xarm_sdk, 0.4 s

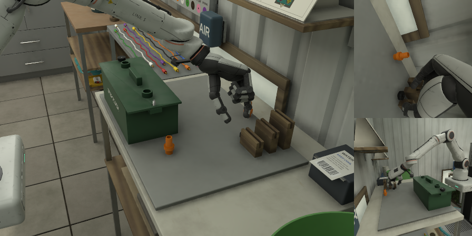R 797 10 80, 3 -58 -82, 100 3 2, 24, tips 22 35 176, 21 99 178, 9 62 105, -14 57 93, -31 55 84. Base. Camera 321 -763 612, 30 80 -52, 94 -35 0
arm.set_servo_cartesian([797.0, 9.9, 80.3, 178.9, 35.3, 91.2])
arm.set_gripper_position(150)
arm.move_thumb(21.7, 34.9, 176.4)
arm.move_index(21.4, 98.8, 177.5)
arm.move_middle(9.0, 61.7, 105.0)
arm.move_ring(-13.8, 57.2, 93.3)
arm.move_little(-30.6, 55.5, 84.2)
base.move(0.0, 0.0, 0.0)

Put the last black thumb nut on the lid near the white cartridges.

arm.set_servo_cartesian([816.3, -19.1, 55.9, 177.9, 36.0, 92.1])
arm.set_gripper_position(147)
arm.move_thumb(21.6, 34.3, 176.4)
arm.move_index(21.2, 98.2, 177.4)
arm.move_middle(8.8, 62.0, 104.5)
arm.move_ring(-13.9, 57.3, 93.9)
arm.move_little(-30.3, 55.6, 84.2)
base.move(-0.1, 0.0, 0.0)
